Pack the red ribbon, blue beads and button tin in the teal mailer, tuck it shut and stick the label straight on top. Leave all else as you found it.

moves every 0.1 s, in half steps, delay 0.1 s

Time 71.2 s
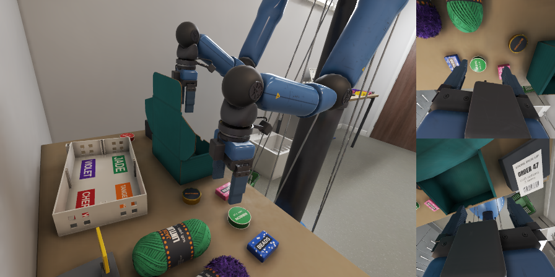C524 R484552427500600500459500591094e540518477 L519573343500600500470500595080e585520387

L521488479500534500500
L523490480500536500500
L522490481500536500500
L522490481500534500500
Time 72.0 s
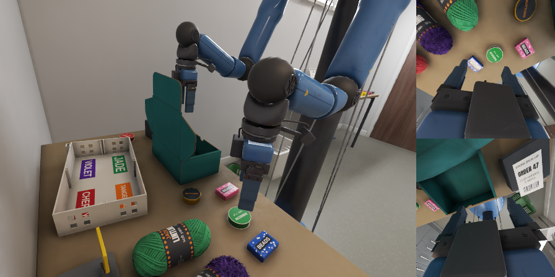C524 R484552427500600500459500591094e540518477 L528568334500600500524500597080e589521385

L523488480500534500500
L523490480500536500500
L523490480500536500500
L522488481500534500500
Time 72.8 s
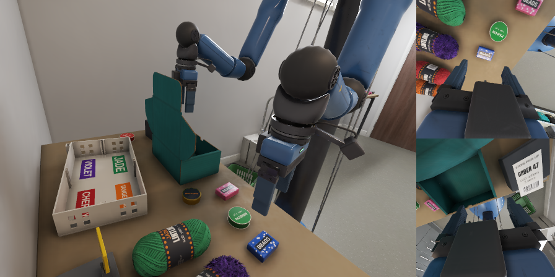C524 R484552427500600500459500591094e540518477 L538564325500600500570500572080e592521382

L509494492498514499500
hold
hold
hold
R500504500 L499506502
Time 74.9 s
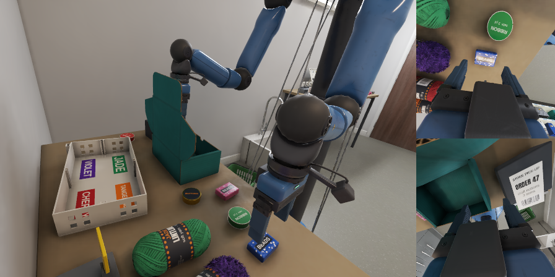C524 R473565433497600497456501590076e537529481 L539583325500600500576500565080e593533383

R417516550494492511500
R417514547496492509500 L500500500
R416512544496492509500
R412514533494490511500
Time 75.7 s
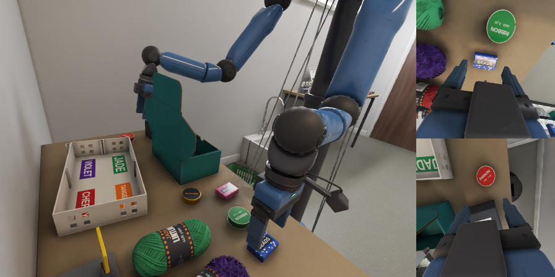C524 R432573446481597486444501583076e517519483 L539586325500600500576500565080e593533383

R444550465496496509500
R470552477
R490546490
R501528496
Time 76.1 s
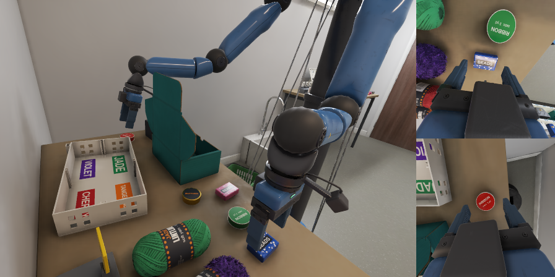C524 R424582441478596484442500582076e509511479 L539586325500600500576500565080e593533383

hold
R503500500
hold
R500502500 L500502500
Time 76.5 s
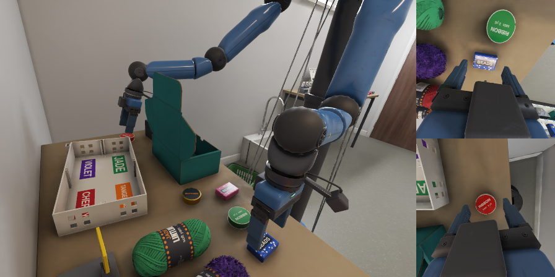C524 R424585441478596484442500582076e510511479 L539586325500600500576500565080e593533383

R501518498 L500518500500498500500
R502536497 L499538502500496500500
R502544497 L499544502
R498540499 L500540500
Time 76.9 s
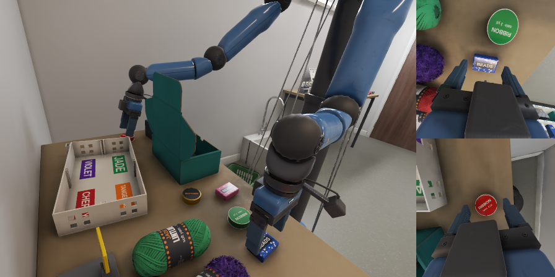C524 R424592441478596484442500582076e507509478 L539593325500600500574500567080e593533383

R498524499 L500524500
hold
R502500501
R502498501500500500477 L502498501500500500477
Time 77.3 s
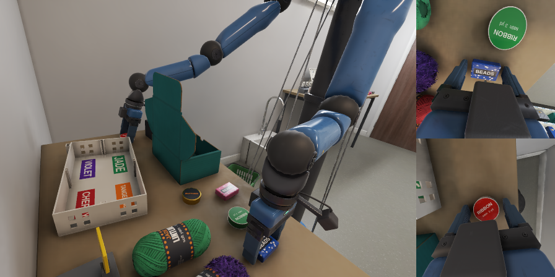C524 R424595440478596484442500582076e505506477 L539596325500600500574500567080e593533383

hold
hold
hold
hold
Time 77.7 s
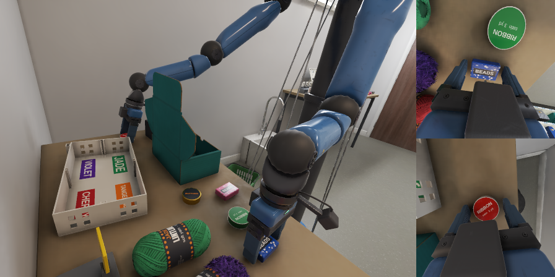C524 R424595440478596484442500582068e505506477 L539596325500600500574500567067e593533383

hold
hold
hold
R500470500 L501470498
R500438500 L500438500
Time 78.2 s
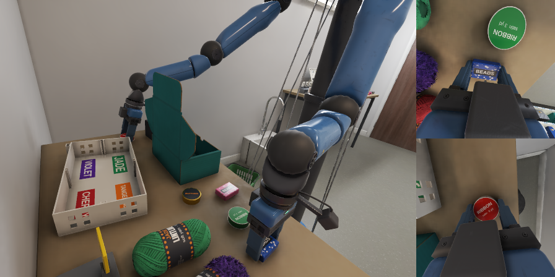C524 R424594440478596484442500582055e506508478 L539595325500600500574500567059e593533383

R503416502500498500500 L499416502
R508406503500496500500 L498408509
R524422505500484500500 L486418535499502502500
R540448507500472500500 L473440562499506504500
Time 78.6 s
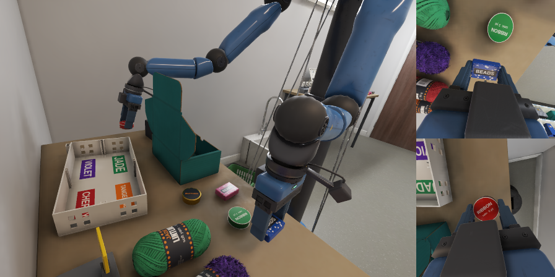C524 R425575441478596484440500580055e513515481 L538576326499600500574501567059e593533384

R547474508500466500500 L466466582499506504500
R550488507500464500500 L461484591498506506500
R551494506500464500500 L461492594498508506500
R552494502499464502500 L461490594498508506500
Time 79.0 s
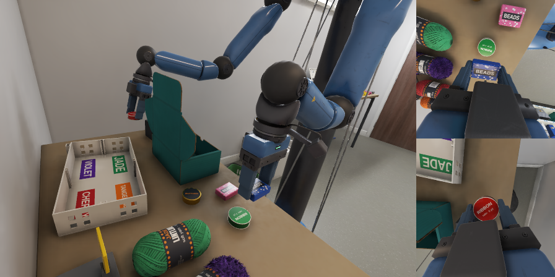C524 R436570442482596479421499562055e521522484 L530570345495600498578505563059e595535392

R555494497500466500500 L461490591498506506500
R558494494500466500500 L463492588499506504500
R558494489500464500500 L468494571499506504500
R561494486500464500500 L477494553
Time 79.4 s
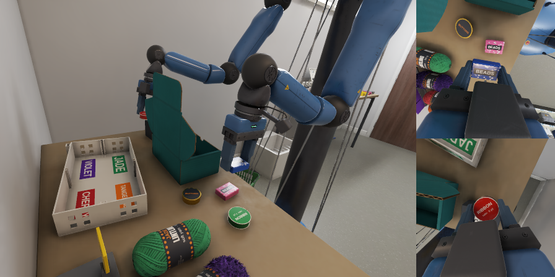C524 R448569442488596474408499538055e529527486 L522568364492600496581509559059e596536398

R563494480500466500500 L488496529500502503500
R565494471501466498500
R563494463501464498500
R559496459500464500500
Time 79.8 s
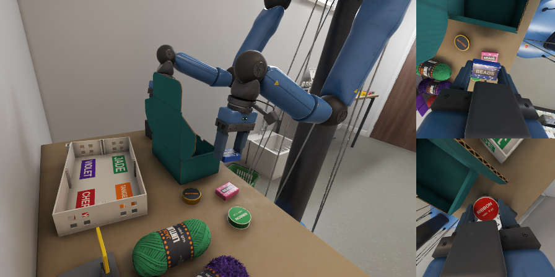C524 R462567436495596473401499512055e535530486 L520567370490599496581510557059e596536398

R554498456498466499500
R551498453500466497500
R548500451501464498500
R544500448500464500500
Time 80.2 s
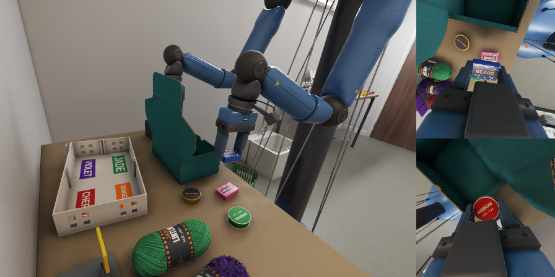C524 R474567426504596472401499485055e538530483 L520567370490599496581510557059e596536398

R541498446500464500500
R540498445500466500500
R538500443501466498500
R536500447501466498500
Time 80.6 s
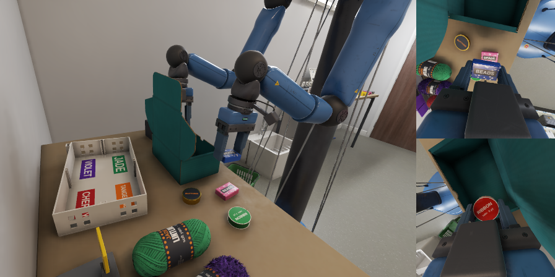C524 R483567414511596475409499459055e537528476 L520567370490599496581510557059e596536398

R528498456498474499500
R519500469498482499500
R509500484500490500500
R504498495
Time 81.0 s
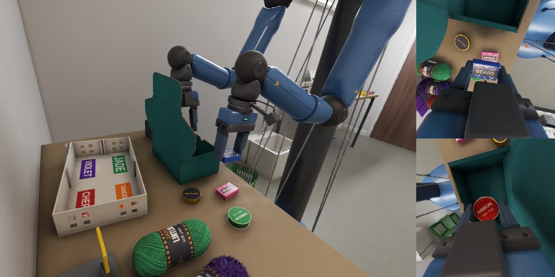C524 R488567405516596478418500443055e536526472 L520567370490599496581510557059e596536398

hold
hold
R500526500
R500554500
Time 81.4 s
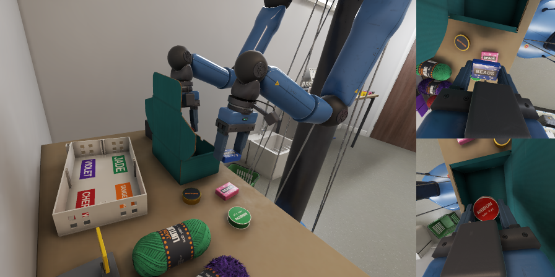C524 R488568405516596478418500442055e536526472 L520567370490599496581510557059e596536398

R502574501
R502582501
R500574503
R499558502
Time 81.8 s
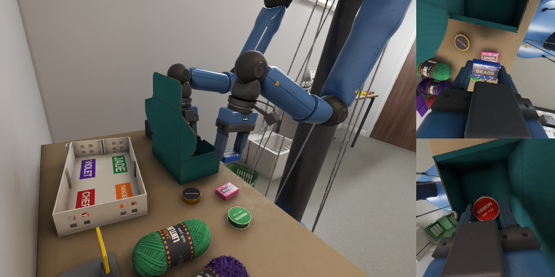C524 R489585405516596478418501442055e537526473 L520567370490599496581510557059e596536398

R500544500499500502500
R500532500499500502510
R500516500
hold
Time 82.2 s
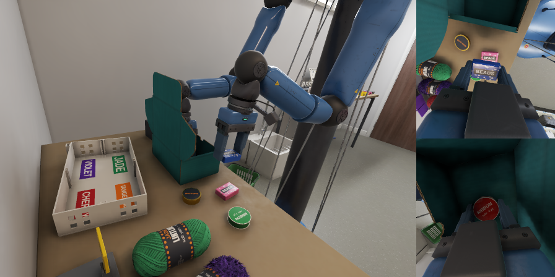C524 R489594405516596478418500442055e537526473 L520567370490599496581510557059e596536398

hold
hold
R502500501
hold
hold
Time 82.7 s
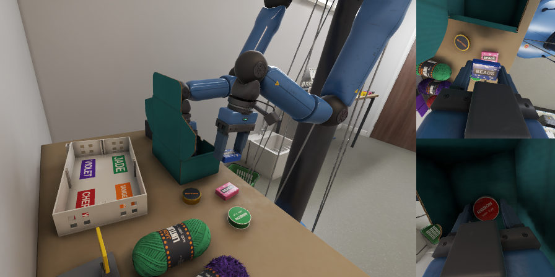C524 R489594405516596477418500442065e537526473 L520567370490599496581510557059e596536398

hold
R500470500 L482500517501500498500
R500438500 L465500536502500497500
R500414500 L448498551502500497500
R498404503498500499480 L440498560504500495500
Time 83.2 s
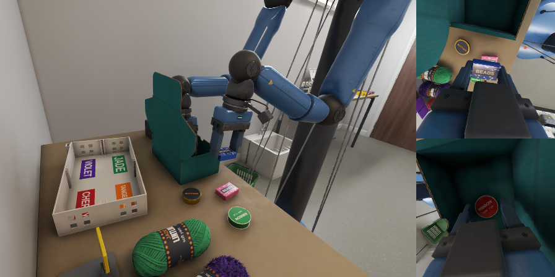C524 R489585405515596477418500442065e537527473 L515567375492600497581508558059e591535398

R487410520497500498500 L437498563502500494500
R477426540494500495500 L441498561502500494500
R463454562490500493500 L454498548502500497500
R452478579488500493500 L467498533
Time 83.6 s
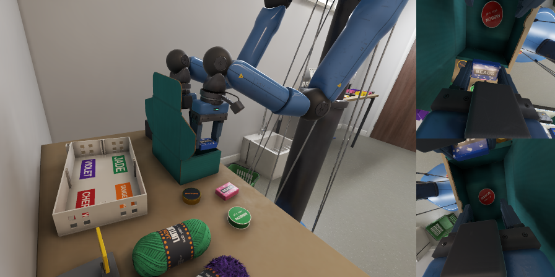C524 R485567411517595474418499442052e535527477 L501567388496600499582504558059e579531400

R446488584486500492500 L482498517
R446488582486502492500
R442486576487502490500
R436484572487502490500
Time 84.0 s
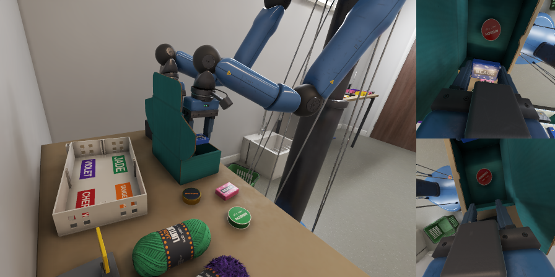C524 R473564429523590463418498443045e529526485 L498567391496600499582504558059e577530400

R427482563487500490500 L500500500501500498500
R422480549487500490500
R421474515487500488500
R425472483485498486500
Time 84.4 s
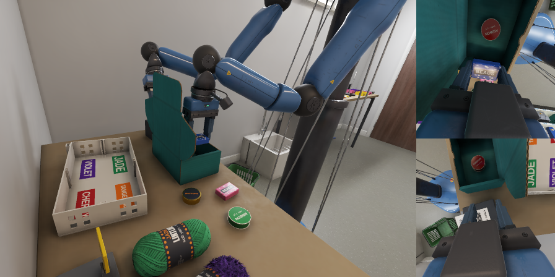C524 R457560441530584454417499444045e513517489 L498567391497600500582503558059e576530400

R442474464487496490500
R463480459490498493500
R482488471
R496496489
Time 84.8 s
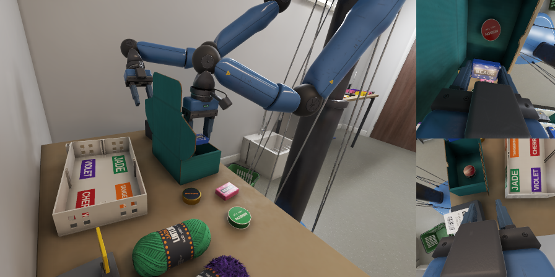C524 R445555434537577448418500442045e500503485 L498567391497600500582503558059e577530400

hold
hold
L502526501501500498500
L500556500501500496500
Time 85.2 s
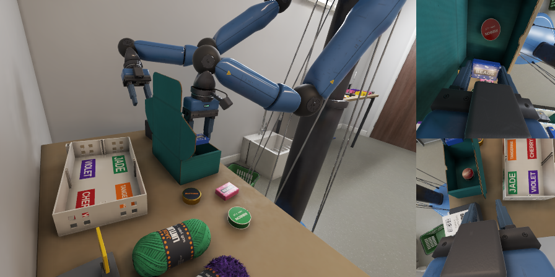C524 R445554434537577448418500442045e500504485 L498568391497600500582503558059e577530400

L500576500501500496500
L500584500500500497500
L500576500
L500560500
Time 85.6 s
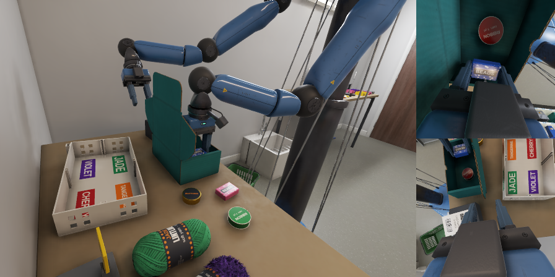C524 R445555433537577448418500442045e500504485 L498585391500600500582499558059e577530400

L500544500
L502532501500500500510
L500516500
L500504500
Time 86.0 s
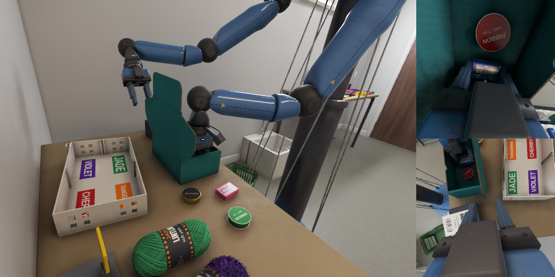C524 R445554434537577448418500442045e500504485 L498595391500600500582499558059e577530400

hold
hold
hold
hold
L500468500500500503500
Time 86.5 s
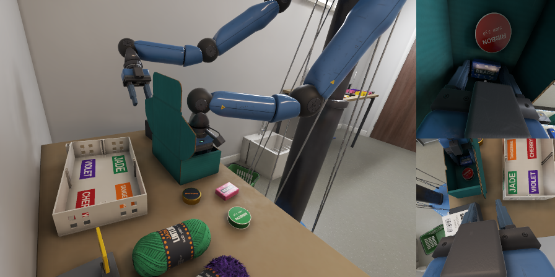C524 R445555434537577448418500442045e500504485 L498594391500600500582500558069e577530400

L500434500
L500412500500500503500
L505404496500500503503
L519414482502500504500
